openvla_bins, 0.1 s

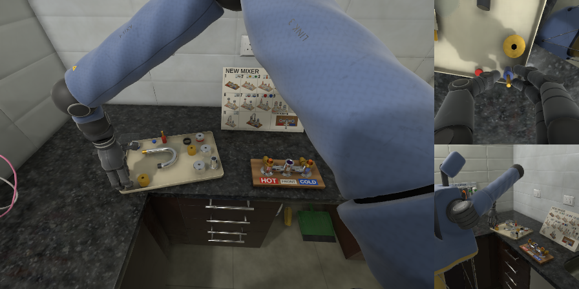R -341 126 694, -1 72 69, 33 66 -68, 24, tips 0 -24 177, 15 23 178, -15 22 178. Base. Head -6 44. Camera 619, 0 -72 -70

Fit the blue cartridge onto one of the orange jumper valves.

128 128 128 128 128 128 26 128 129 128 128 127 128 128 128 128 128 128 128 128 128
